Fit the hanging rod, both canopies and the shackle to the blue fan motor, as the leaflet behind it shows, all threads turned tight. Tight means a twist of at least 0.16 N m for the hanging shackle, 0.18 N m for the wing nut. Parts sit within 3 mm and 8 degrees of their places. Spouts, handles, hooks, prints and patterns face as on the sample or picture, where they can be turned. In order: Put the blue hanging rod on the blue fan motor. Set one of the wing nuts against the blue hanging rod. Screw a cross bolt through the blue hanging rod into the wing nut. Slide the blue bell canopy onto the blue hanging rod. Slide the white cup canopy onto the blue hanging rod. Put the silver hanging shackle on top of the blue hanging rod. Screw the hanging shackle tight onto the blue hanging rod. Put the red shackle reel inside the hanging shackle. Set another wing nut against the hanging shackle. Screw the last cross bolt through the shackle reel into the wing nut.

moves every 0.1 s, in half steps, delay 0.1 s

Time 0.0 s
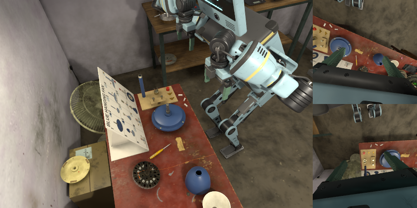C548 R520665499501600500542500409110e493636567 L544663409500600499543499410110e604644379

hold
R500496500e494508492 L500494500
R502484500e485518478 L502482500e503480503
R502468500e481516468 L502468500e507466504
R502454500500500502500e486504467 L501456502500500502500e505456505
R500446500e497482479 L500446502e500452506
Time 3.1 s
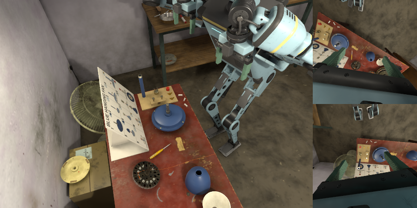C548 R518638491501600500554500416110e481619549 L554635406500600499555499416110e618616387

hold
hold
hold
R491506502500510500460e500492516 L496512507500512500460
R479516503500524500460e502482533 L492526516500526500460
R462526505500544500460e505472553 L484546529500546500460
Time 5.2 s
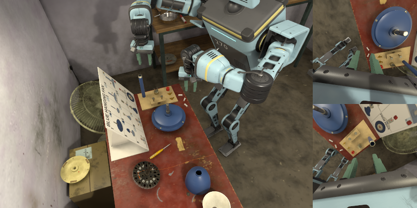C548 R464687488501600500404501527045e475629564 L522703452501600499404501529030e573648395

R469542486500552500500 L434582565500584500500e434546565
R479526493500532502500 L434580564500584500500e438544571
R491512496500516502500 L440570557500576502500e450538568
R498504500 L448560549500564502500e459530562
L462544534500546502500
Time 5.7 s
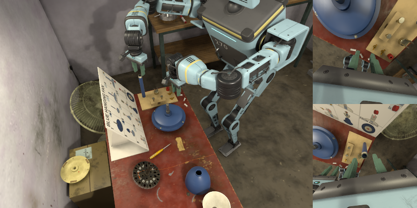C548 R456697485501600500424500565045e474633560 L505725470500600499451501587030e556659414

R500500500 L476528521500530502500
L488512507502514500500
hold
L498500500
L500500500
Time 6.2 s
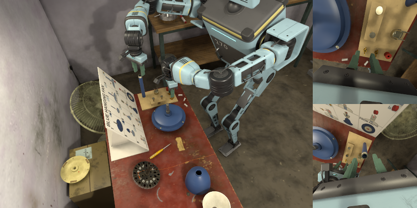C548 R456697485500600500424500565045e474633560 L499731475500600500475500597030e551663421

hold
hold
R500508500 L500512500
R500520500 L502524500
R500534500 L501538502500498500500
R499544498 L500540502
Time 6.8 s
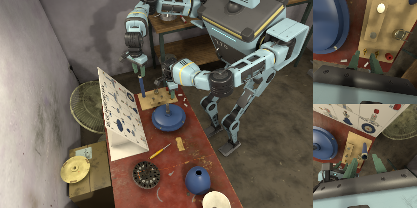C548 R456701485500600500424500565045e474635559 L499736475500600500474500597030e552666421

R498542500 L502534500
R500534500 L502520500
R500522500 L500508500
R500514500
hold
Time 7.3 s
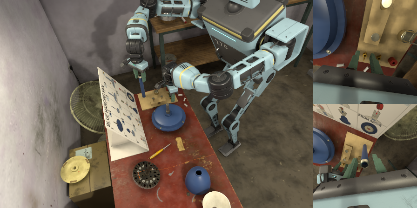C548 R456708485500600500424500565045e473638559 L500741476500600500473500596030e552669422

hold
L500500500
R500500500
R500500500500500500460 L500500500500500500470
R500500500500500500460
R500500500500500500462
hold
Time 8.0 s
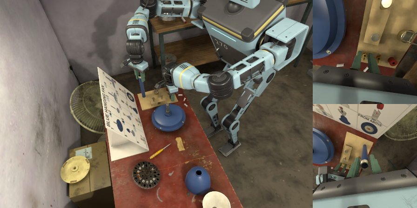C548 R456709485500600500424500565023e473639559 L500741476500600500473500596013e552669422

hold
hold
R500494500 L500488500
R500484500 L500474500501498502500
R500468500 L500462498507492506500
R500452500 L501458494514484510500
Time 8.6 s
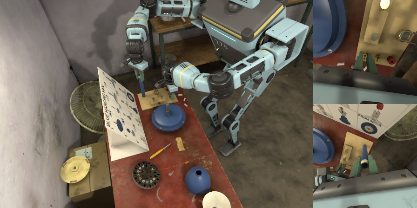C548 R456708485500600500424500565021e473638559 L500738476499600500473499596011e552668421

R506436491 L502458492522474518500
R515428481e512460487 L502466490531464524500e550502432
R530428462 L503476488538458528500
R543432445 L502482486541454531500
R556440428 L503484486541452531500
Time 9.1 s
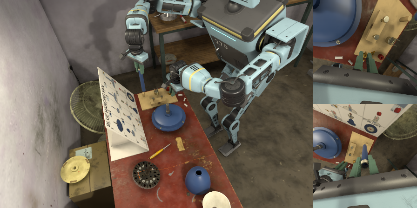C548 R459691481500600500424500565021e476630556 L500729473479596520451472583011e563667406

R563444417 L502482486541452531500
R570450413 L502482484541454531500
R571452411 L503482482541452531500
R569460408 L503480480541452533500
R567468408 L504480478541452533500
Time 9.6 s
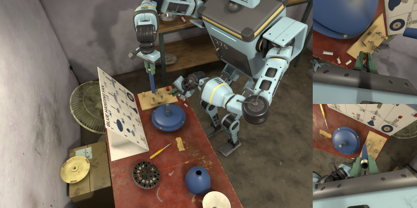C548 R476677459501600500424500565021e484624536 L500724469441572535438431538011e585682393

R561480415 L502480478541452533500
R551490429 L502480478541452533500
R536498447 L504480476540452531500
R521500466 L506480475540450531500
R508500484 L506480475541450533500
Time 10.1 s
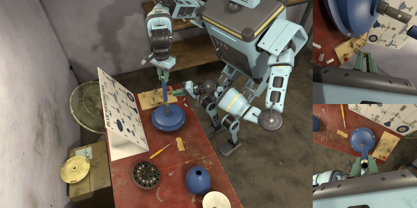C548 R491672438501600501424500565021e497624515 L502718463410538523458411483011e608707400

R503500497 L507480473541450533500
L507482471543452532500
L509484471546454530500e550572641
Re504492501 L509488471553458528500e540556640
L506492475563466527500
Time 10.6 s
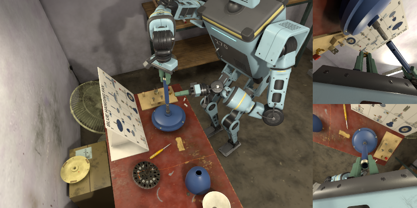C548 R492673436501600500424500565021e498624513 L504712455401507489501421438011e625731430

L504496476576478526500
L503500480585490524500
L501502482592496526500
R500500498 L501502482594498526500
L501504482595500524500
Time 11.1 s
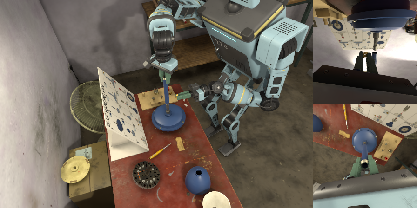C548 R492673436501600500424500565021e499623513 L506711448404499473527484405011e631737459

L501504482594500526500e499498545
L501504482594500526500
L499504481594500526500
L501502482594500526500
L501502482593500524500e493496527
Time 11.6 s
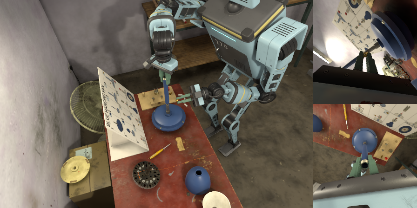C548 R492673436501600500424500565021e499624513 L506713443404499473517575436011e630736474

L501502482583500521500e495498511
L500502484571500520500e495500505
L501504490552500515500e498500501
L501502494533500508500e500500502
L500500498515500504500
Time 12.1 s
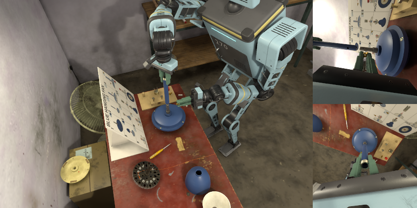C548 R492673436501600500424500565021e499624513 L506713439404499473501600492011e629736476

hold
hold
L500500500500500500500
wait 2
R500500500
R500504500500498502500
R500508500
